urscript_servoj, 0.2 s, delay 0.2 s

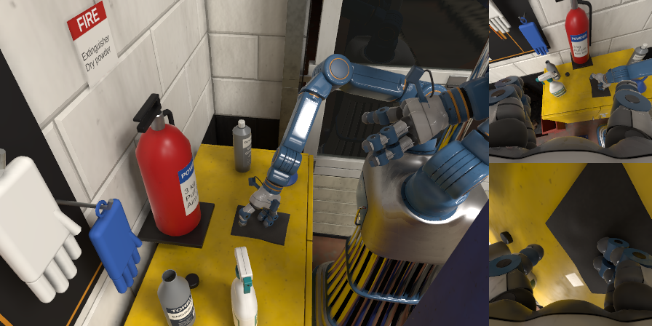R joints -14 72 27 83 95 -31 50, 533 206 43, 37 34 -87, -64 -58 -50, 68, tips 0 -47 116, 15 44 118, -15 44 117. L joints 41 -44 3 124 37 47 18, 296 341 495, 87 -1 -50, -9 -98 -15, 115, tips 0 72 116, 15 -71 117, -15 -71 117. Torso joints 281. Camera 447 876 861, 13 -74 -66, -99 -16 -1
servoj([-0.2523, 1.2560, 0.4737, 1.4544, 1.6542, -0.5446, 0.8738]) # right
rq_move(103) # right
set_thumb([0.000, -0.047, 0.116]) # right
set_index([0.015, 0.044, 0.118]) # right
set_middle([-0.015, 0.044, 0.117]) # right
servoj([0.7168, -0.7703, 0.0462, 2.1674, 0.6415, 0.8130, 0.3082]) # left
rq_move(0) # left
set_thumb([0.000, 0.072, 0.116]) # left
set_index([0.015, -0.071, 0.117]) # left
set_middle([-0.015, -0.071, 0.117]) # left
set_torso([0.281])

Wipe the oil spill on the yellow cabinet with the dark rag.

servoj([-0.1531, 1.1747, 0.4408, 1.5758, 1.6066, -0.4779, 0.8765]) # right
rq_move(90) # right
set_index([0.017, 0.050, 0.118]) # right
set_middle([-0.013, 0.050, 0.117]) # right
servoj([0.7181, -0.7688, 0.0494, 2.1668, 0.6415, 0.8112, 0.3099]) # left
